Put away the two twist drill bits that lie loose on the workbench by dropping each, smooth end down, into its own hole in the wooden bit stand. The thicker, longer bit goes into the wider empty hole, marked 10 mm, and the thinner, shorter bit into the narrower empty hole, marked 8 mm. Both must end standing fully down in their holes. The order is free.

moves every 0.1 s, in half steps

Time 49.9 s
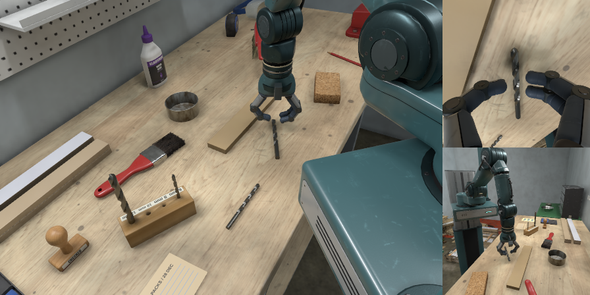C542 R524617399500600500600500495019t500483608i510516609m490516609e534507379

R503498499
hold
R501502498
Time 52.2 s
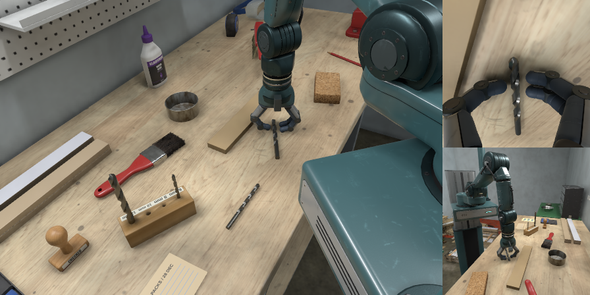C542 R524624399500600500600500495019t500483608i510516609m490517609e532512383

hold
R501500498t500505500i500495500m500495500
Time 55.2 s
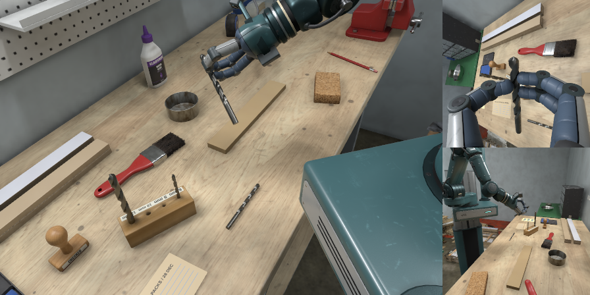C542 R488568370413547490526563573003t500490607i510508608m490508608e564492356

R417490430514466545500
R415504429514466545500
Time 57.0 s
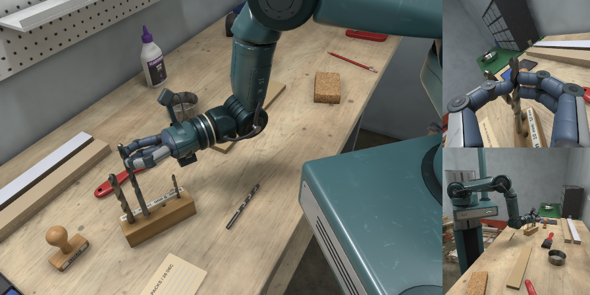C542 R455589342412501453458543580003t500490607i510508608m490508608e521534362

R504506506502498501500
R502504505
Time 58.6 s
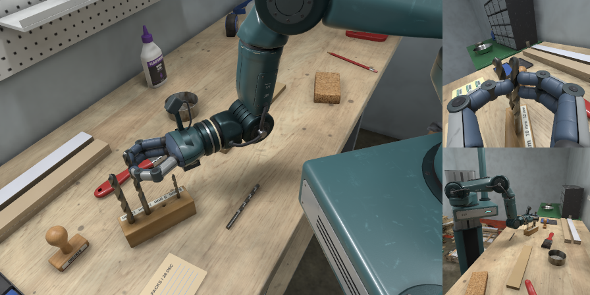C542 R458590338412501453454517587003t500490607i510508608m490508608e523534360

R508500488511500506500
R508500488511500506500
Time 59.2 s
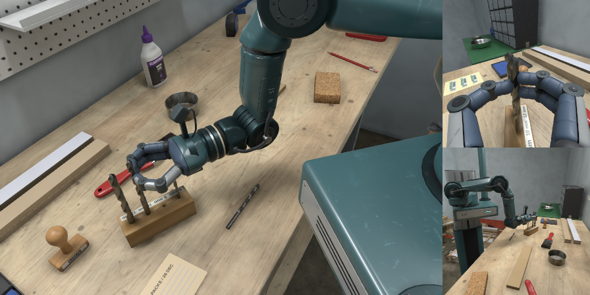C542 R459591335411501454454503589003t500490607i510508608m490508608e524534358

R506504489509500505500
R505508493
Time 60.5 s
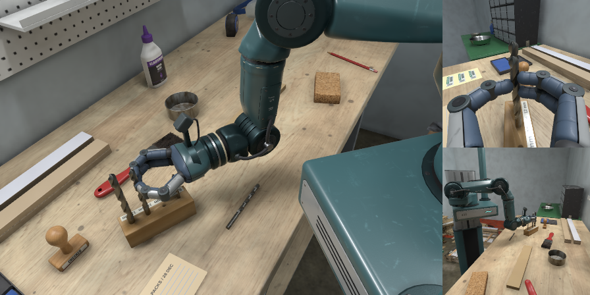C542 R460594334411501454454500589004t500489608i510508609m490508609e523537357

Rt500497500i500503500m500503500
Rt500496500i500504500m500504500
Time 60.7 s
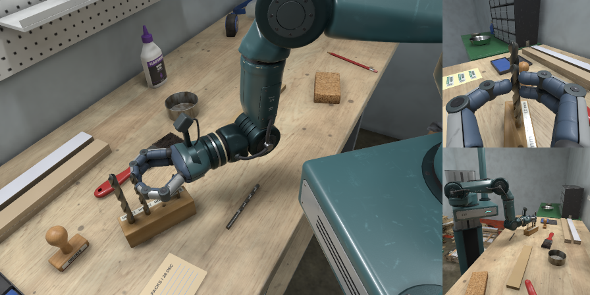C542 R460594334411501454454500589007t500488608i510510609m490510609e523537357

Rt500496500i500506500m500506500
Rt500497500
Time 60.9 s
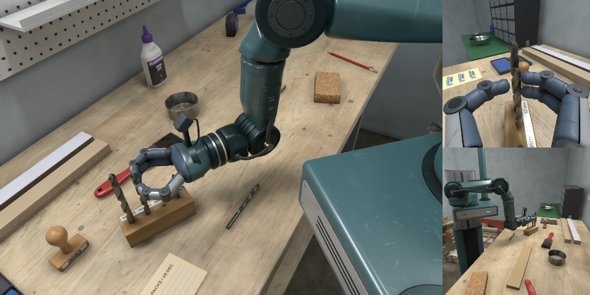C542 R460594334411501454454500589013t500485608i510512609m490512609e523537357

hold
hold
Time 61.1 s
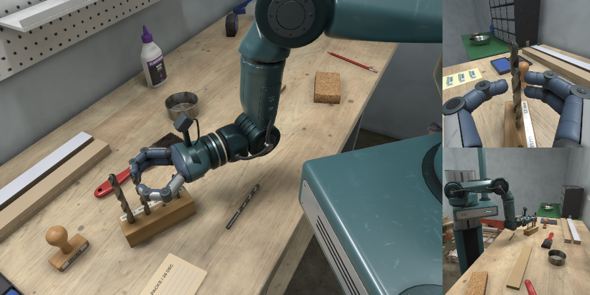C542 R460594334411501454454500589017t500484608i510515609m490515609e523537357

R504498499
R517494506502498501500
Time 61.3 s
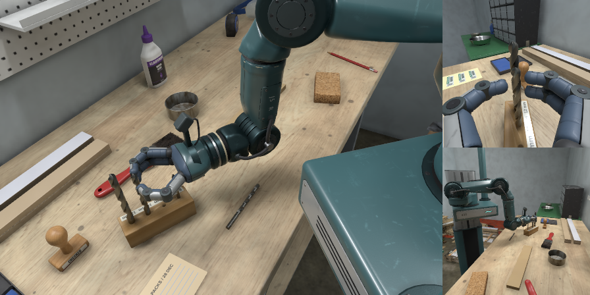C542 R460594334412501453453500588017t500484608i510515609m490515609e523537357

R535488510504494499500
R560476492515478499500
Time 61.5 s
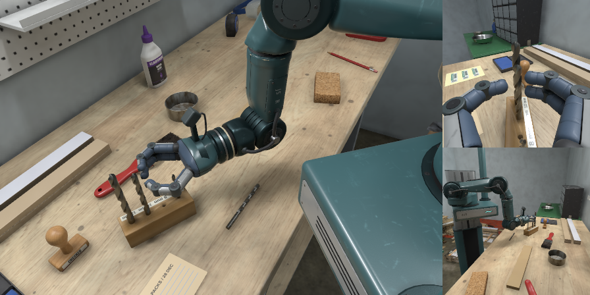C542 R465592335413503450450498587017t500484608i510515609m490515609e525535359

R577464468529460502500
R578470460537450503500
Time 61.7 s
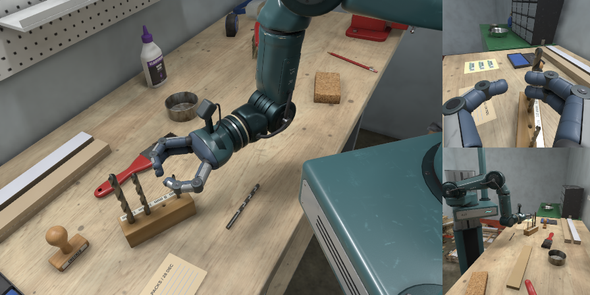C542 R474588331422509438437487577017t500484608i510515609m490515609e530529361

R570482465539448503500
R565492479538448505500
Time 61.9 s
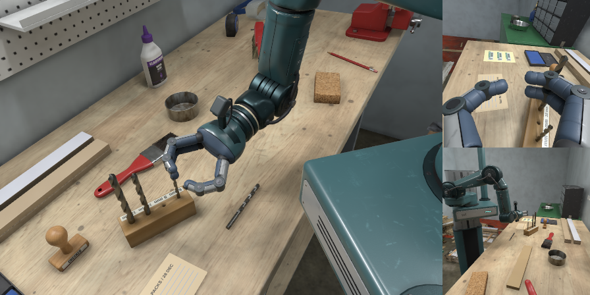C542 R481587328435518426424476561017t500484608i510515609m490515609e534523362

R564498489540448508500
R564504499539446510500
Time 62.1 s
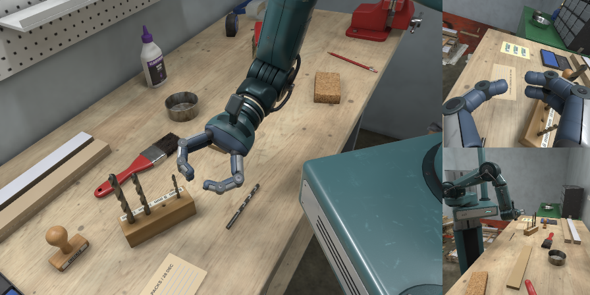C542 R488587327449528418415466541017t500484608i510515609m490515609e536519363

R565508508538446512500
R564514517538446513500
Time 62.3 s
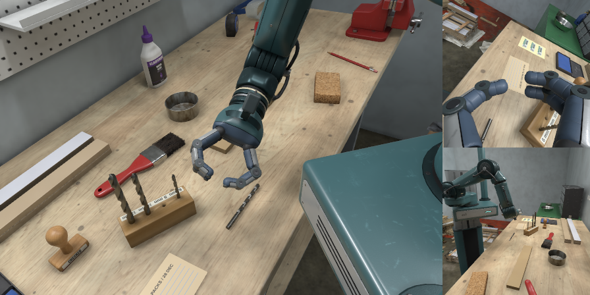C542 R495589328464537414411458519017t500484608i510515609m490515609e538517364

R562516522538448513500
R558518527537448515500
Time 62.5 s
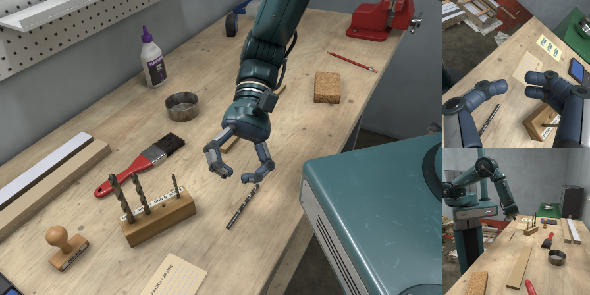C542 R502591331478547415412452496017t500484608i510515609m490515609e540515365

R557518531534446517500
R554518534534446518500
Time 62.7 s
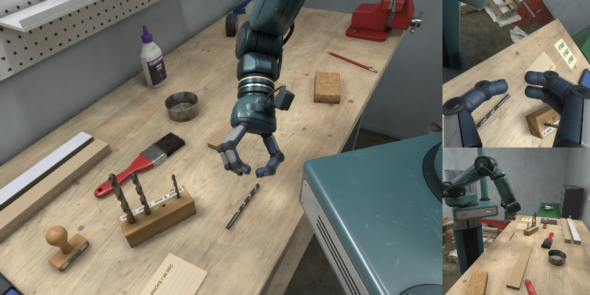C542 R508593335492557418419448472017t500484608i510515609m490515609e541514365

R549520535531446520500
R545520533531446520500
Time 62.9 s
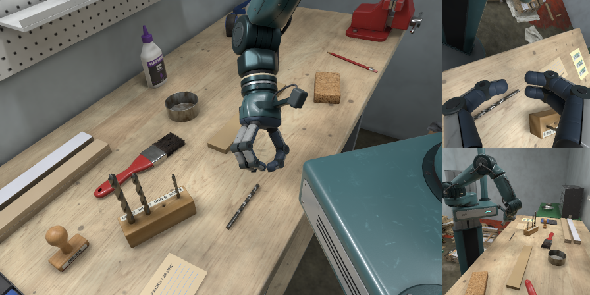C542 R513596339503566425431447451017t500484608i510515609m490515609e541512365

R542520532531446522500
R538520531529446521500
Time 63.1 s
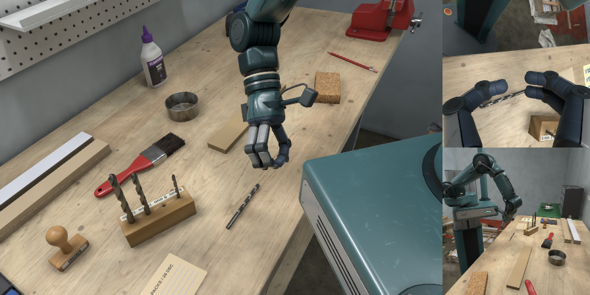C542 R517598343511574434447448433017t500484608i510515609m490515609e542511363

R532520529527446520500
R525518526526446522500
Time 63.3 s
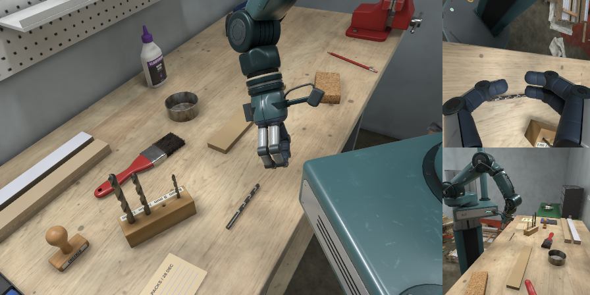C542 R521601347518581445466452419017t500484608i510515609m490515609e543510362

R517518523524444521500
R510516519524444521500
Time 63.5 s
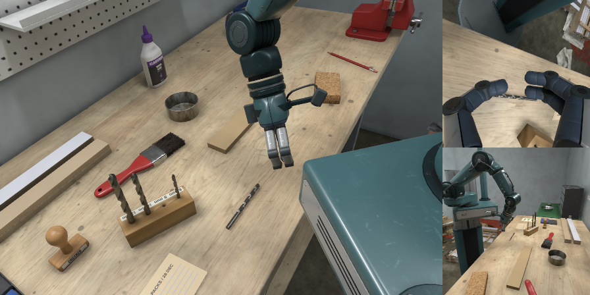C542 R522603350521587456488458410017t500484608i510515609m490515609e543508360

R506516513522444523500
R501514509522444523500e507496469
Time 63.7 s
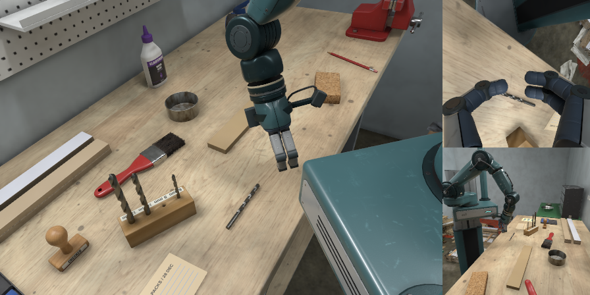C542 R522605351521592468511465407017t500484608i510515609m490515609e543507357

R494514506520444522500
R484514503519444524500
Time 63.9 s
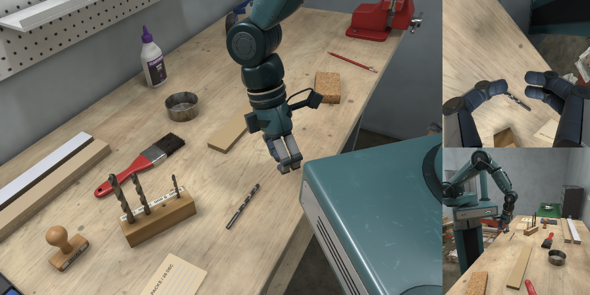C542 R521606352519596479534474410017t500484608i510515609m490515609e544507353

R479514499517444523500
R472518496515442522500
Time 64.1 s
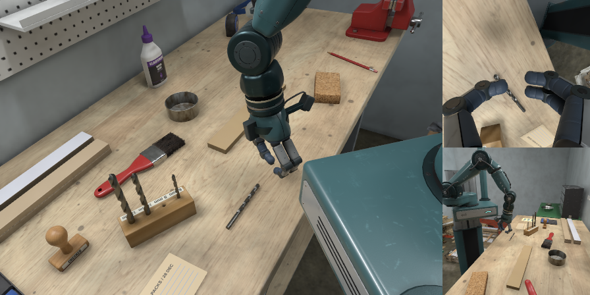C542 R518608352514598489554483418017t500484608i510515609m490515609e544506350

R466522494513442522500
R464530494512448521500
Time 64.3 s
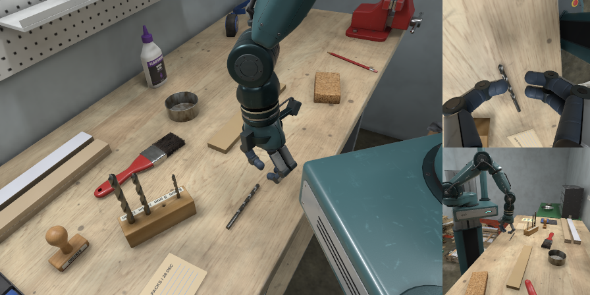C542 R513611352508600496572492431017t500484608i510515609m490515609e542507348

R468536495508458518500
R478540496504472512500
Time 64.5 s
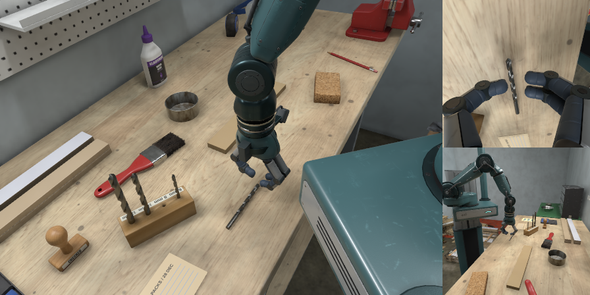C542 R510615351502600499581498442017t500484608i510515609m490515609e540509347

R488538498502484507500
R498522499
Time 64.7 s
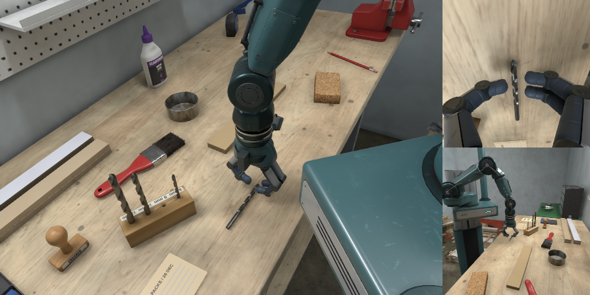C542 R509619351501600500584499446017t500484608i510515609m490515609e537512347

R503506499501498503500
R503500499
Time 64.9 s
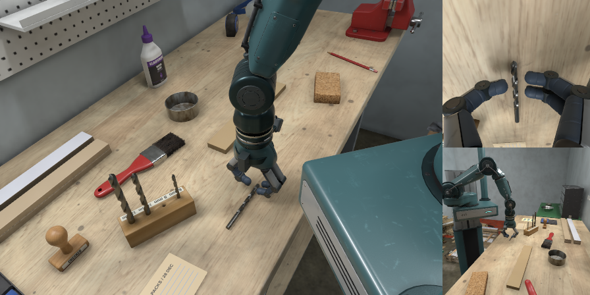C542 R509620351500600500584500446017t500484608i510515609m490515609e537513347

hold
hold
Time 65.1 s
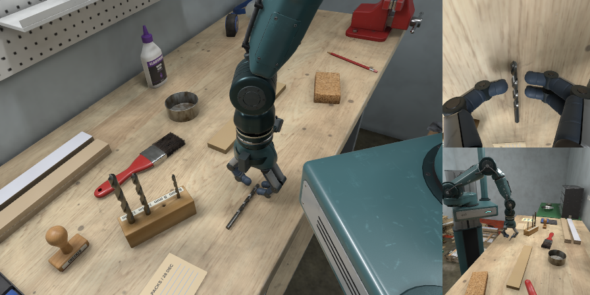C542 R509620351500600500584500446017t500484608i510515609m490515609e537513347

R503502499500502500500
R503508499500504500500
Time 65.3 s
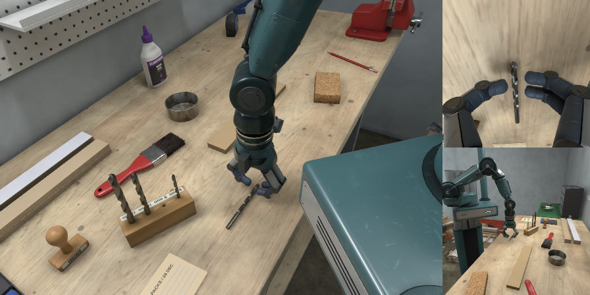C542 R509620351500600500584500445017t500484608i510515609m490515609e537513347

R503510499
R504510499500502500500
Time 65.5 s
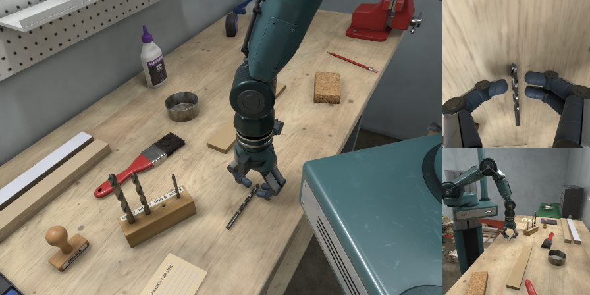C542 R509621351500600500583500445017t500484608i510515609m490515609e536514347

R504510499
R503510499
